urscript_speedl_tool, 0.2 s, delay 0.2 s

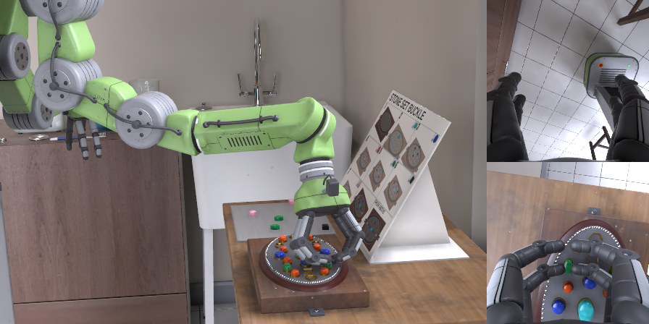R 130 491 1293, 10 91 -41, -97 0 -23, 6, tips 18 -11 131, 18 11 131, -18 12 130, -18 -12 130. L -459 455 2163, 0 100 0, 48 0 -88, 126, tips 18 74 147, 18 -74 147, -18 -74 147, -18 74 147. Base. Camera 541, -1 23 97, 100 4 0

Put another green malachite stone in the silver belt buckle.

speedl(in_tool([0.000, 0.000, 0.000, 0.00, 0.00, 0.00]), a=5) # right
rq_move(210) # right
set_thumb([0.000, -0.012, 0.000]) # right
set_index([0.000, 0.012, 0.000]) # right
set_middle([0.000, 0.023, 0.001]) # right
set_ring([0.000, -0.025, 0.001]) # right
speedl(in_tool([0.001, 0.002, -0.001, 0.00, 0.00, 0.00]), a=5) # left
rq_move(0) # left
set_thumb([0.000, 0.000, 0.000]) # left
set_index([0.000, 0.000, 0.000]) # left
set_middle([0.000, 0.000, 0.000]) # left
set_ring([0.000, 0.000, 0.000]) # left
set_base([0.000, 0.000, 0.00])
